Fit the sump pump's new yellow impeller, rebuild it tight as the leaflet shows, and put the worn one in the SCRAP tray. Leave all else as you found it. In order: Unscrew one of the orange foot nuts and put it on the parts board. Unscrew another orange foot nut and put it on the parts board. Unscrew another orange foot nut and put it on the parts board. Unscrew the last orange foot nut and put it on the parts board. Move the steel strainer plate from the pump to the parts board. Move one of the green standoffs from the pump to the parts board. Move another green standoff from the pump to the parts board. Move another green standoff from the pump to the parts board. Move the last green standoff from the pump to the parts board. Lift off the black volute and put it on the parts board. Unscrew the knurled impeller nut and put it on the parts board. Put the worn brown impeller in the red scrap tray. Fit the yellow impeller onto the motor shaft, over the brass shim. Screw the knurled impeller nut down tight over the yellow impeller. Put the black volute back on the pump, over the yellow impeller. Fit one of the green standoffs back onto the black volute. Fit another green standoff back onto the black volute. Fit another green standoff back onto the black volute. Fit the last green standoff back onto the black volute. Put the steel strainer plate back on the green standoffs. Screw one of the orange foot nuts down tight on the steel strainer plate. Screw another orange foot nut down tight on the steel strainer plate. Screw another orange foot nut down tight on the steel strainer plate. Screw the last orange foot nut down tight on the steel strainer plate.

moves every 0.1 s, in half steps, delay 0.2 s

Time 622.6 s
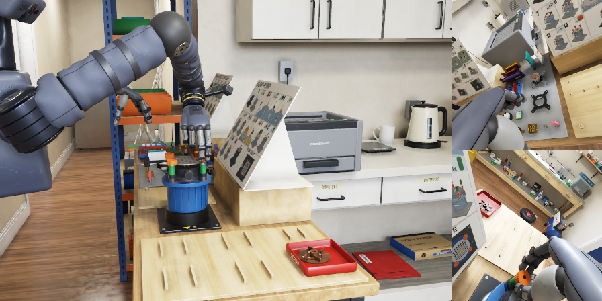C512 R487564537501600496508496400018t515529625i524561625m507562626r490543556l478542551e473489493 L423553627500600500415500448096t515512623i521394624m504394625r487393622l472396602e333538638

hold
R499502502499498502500t501509498i499496499m499493497
R499502502499492502500t500503499i500499499m500498499
R497502503500474503500t500499500i500501500m500501500
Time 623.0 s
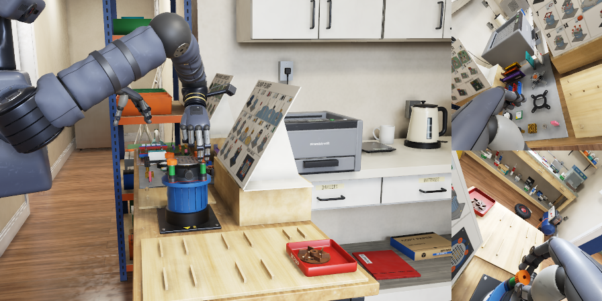C512 R487564537501600496508496400018t516529625i524562625m506562626r490543556l478542551e473489493 L423553627500600500415500448096t515512623i521394624m504394625r487393622l472396602e333538638

R497502500500452503500t500498500i500502500m500502500
R498502499500424500500t500496500i500503500m500503500e494474476
R499500502500400500500t500495500i500504500m500505500
R497498500500390500500t499496500i500505500m500505500r500499502l500500503
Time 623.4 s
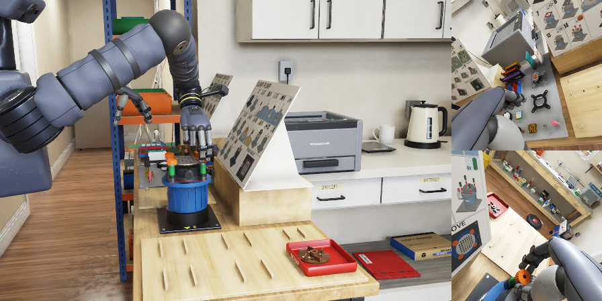C512 R487565537502600496543496410024t516526625i524564625m506565626r490543556l478542551e472486490 L423553627500600500415500448096t515512623i521394624m504394625r487393622l472396602e333538638

R498498499500388500500t499499500r500498506l500499504e508476426
R500498497500388500500r500498504
R500498497500388500500r500498506l501498505e517496396
R501498498502388501500r500499505l501498503
